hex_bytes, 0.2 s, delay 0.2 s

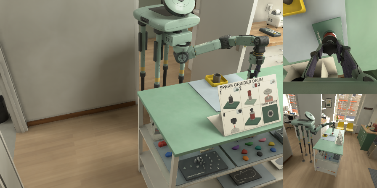R 779 850 1528, 0 100 0, 100 0 10, 38. Base. Camera 1891, 0 55 83, 100 0 0

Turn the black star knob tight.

8008008008007F8D0AC65800800800
